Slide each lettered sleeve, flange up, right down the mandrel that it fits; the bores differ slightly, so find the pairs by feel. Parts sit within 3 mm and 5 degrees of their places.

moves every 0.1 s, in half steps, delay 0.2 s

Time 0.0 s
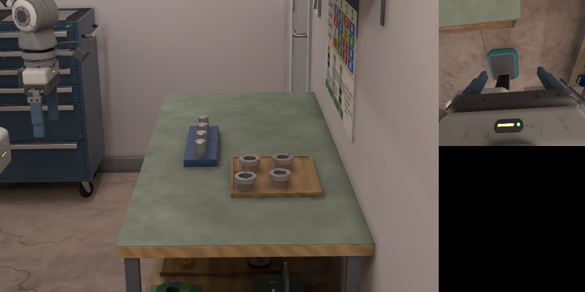C519 R409613610500600500498500400110e342501646

hold
B503500500
B512500500
B523500500
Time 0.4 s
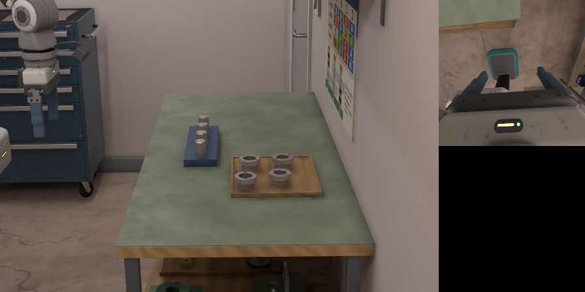C519 R409613610501600500498500400110e343501646

B533500499
B540500499
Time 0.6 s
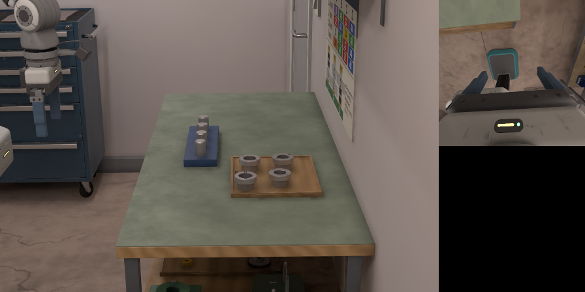C519 R412613610501600500498500400110e344501646

B544500499
B545500499
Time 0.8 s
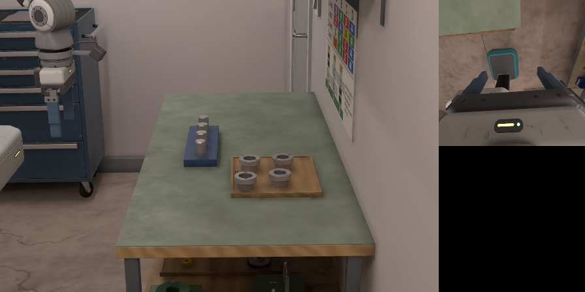C519 R422613609501600500498500400110e355501646

B541500498
B534500498
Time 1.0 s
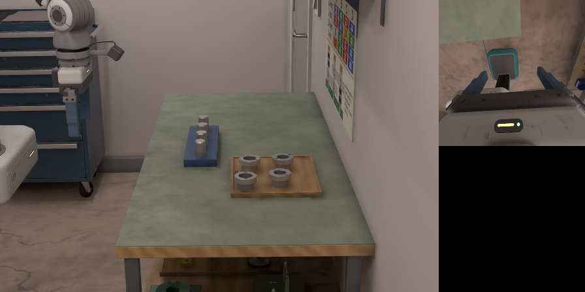C519 R431613609500600500498500400110e364501645

B524500498
B513500498
